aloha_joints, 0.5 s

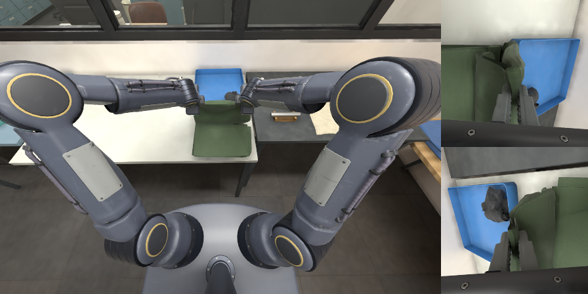R joints -31 31 -15 102 -55 24 -32, 581 -102 976, 63 1 -78, -78 -1 -63, 10. L joints -7 30 16 103 -75 36 -19, 580 107 977, 63 0 -77, 77 0 63, 8. Torso joints 474. Base. Head 0 58. Camera 42 0 1473, 53 0 -85, 0 -100 0
[-0.130, 0.528, 0.273, 1.790, -1.310, 0.634, -0.327, 0.07, -0.539, 0.535, -0.263, 1.780, -0.958, 0.419, -0.552, 0.09, 0.474, 0.000, 0.000, 0.000, -0.001, 1.011]

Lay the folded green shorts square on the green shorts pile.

[-0.182, 0.484, 0.209, 1.963, -1.543, 0.580, -0.033, 0.04, -0.751, 0.534, -0.497, 1.955, -1.223, 0.278, -0.198, 0.05, 0.474, 0.000, 0.000, 0.000, -0.002, 1.011]
